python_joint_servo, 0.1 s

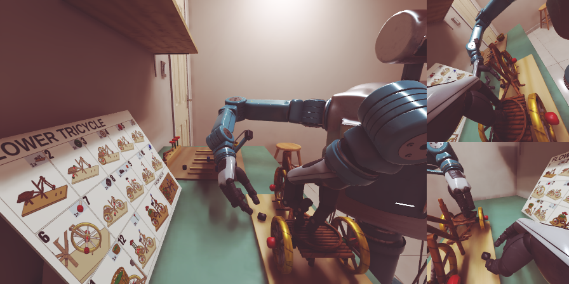R joints 118 74 -115 108 130 -28 8, 543 -229 846, -15 70 -70, 98 21 0, 19, tips 15 23 124, 16 70 126, 6 44 74. L joints 110 -4 -81 44 117 -79 -61, 588 -87 891, 0 -1 -100, 29 96 -1, 0, tips 15 -37 125, 16 -57 126, 6 -44 74. Torso joints 137. Base. Camera 923 10 1121, -69 -67 -25, -69 72 -1
right.servo_j([2.065, 1.296, -2.004, 1.891, 2.274, -0.487, 0.148])
right.gripper.move(0.019)
right.move_thumb(0.015, 0.023, 0.124)
right.move_index(0.016, 0.070, 0.126)
right.move_middle(0.006, 0.044, 0.074)
left.servo_j([1.914, -0.066, -1.406, 0.761, 2.042, -1.375, -1.057])
left.gripper.move(0.000)
left.move_thumb(0.015, -0.037, 0.125)
left.move_index(0.016, -0.057, 0.126)
left.move_middle(0.006, -0.044, 0.074)
torso.move(0.137)
base.move(0.000, 0.000, 0.000)

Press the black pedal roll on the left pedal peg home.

right.servo_j([2.085, 1.255, -2.071, 1.904, 2.301, -0.422, 0.129])
right.move_thumb(0.014, 0.023, 0.124)
right.move_index(0.016, 0.071, 0.126)
left.servo_j([1.894, -0.076, -1.417, 0.749, 2.031, -1.363, -1.071])
left.move_thumb(0.016, -0.040, 0.124)
left.move_index(0.014, -0.065, 0.128)
torso.move(0.135)
